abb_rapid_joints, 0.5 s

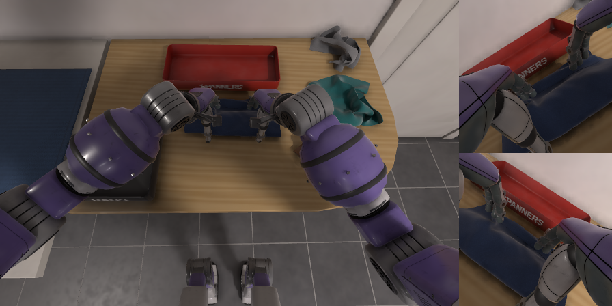R joints 32 19 -28 112 12 -72 29, 459 -71 45, -2 16 -99, 99 14 0, 89, tips 16 -4 124, 21 99 125, 4 101 125, -13 102 122. L joints 45 29 -48 110 15 -69 48, 464 47 43, -3 -15 -99, -99 15 0, 95, tips 15 9 124, 21 -99 126, 4 -103 125, -13 -102 121. Torso joints 447. Base. Head 0 66. Camera 139 0 558, 41 0 -91, 0 -100 0
T_ROB_R: MoveAbsJ [31.7,19.1,-28.3,112.2,12.2,-71.8,29.4], vmax, fine, tool0;
T_ROB_R: g_MoveTo 89.5;
T_ROB_R: Set_thumb [15.5,-4.3,124.0];
T_ROB_R: Set_index [21.4,98.9,125.2];
T_ROB_R: Set_middle [4.3,101.5,124.8];
T_ROB_R: Set_ring [-12.9,102.1,121.9];
T_ROB_L: MoveAbsJ [44.7,28.6,-47.7,109.8,14.7,-68.7,48.1], vmax, fine, tool0;
T_ROB_L: g_MoveTo 95.3;
T_ROB_L: Set_thumb [14.9,9.5,123.7];
T_ROB_L: Set_index [20.7,-98.8,125.7];
T_ROB_L: Set_middle [4.1,-102.8,125.4];
T_ROB_L: Set_ring [-12.5,-102.1,121.3];
Set_torso [447.4];
Set_base [0.0,0.0,0.0];
Set_head [0.0,66.0];

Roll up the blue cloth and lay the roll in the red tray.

T_ROB_R: MoveAbsJ [31.4,17.7,-28.2,107.4,9.8,-67.9,30.5], vmax, fine, tool0;
T_ROB_R: g_MoveTo 84.6;
T_ROB_R: Set_thumb [14.5,-2.7,124.0];
T_ROB_R: Set_index [21.4,96.2,125.8];
T_ROB_R: Set_middle [4.3,96.2,125.0];
T_ROB_R: Set_ring [-12.9,97.1,121.9];
T_ROB_L: MoveAbsJ [44.2,26.4,-47.7,104.7,12.1,-66.0,49.4], vmax, fine, tool0;
T_ROB_L: g_MoveTo 88.2;
T_ROB_L: Set_thumb [14.9,6.6,124.7];
T_ROB_L: Set_index [20.7,-96.9,125.7];
T_ROB_L: Set_middle [4.1,-98.1,125.5];
T_ROB_L: Set_ring [-12.5,-98.1,121.3];
Set_base [0.2,0.2,0.0];
Set_head [0.0,65.9];
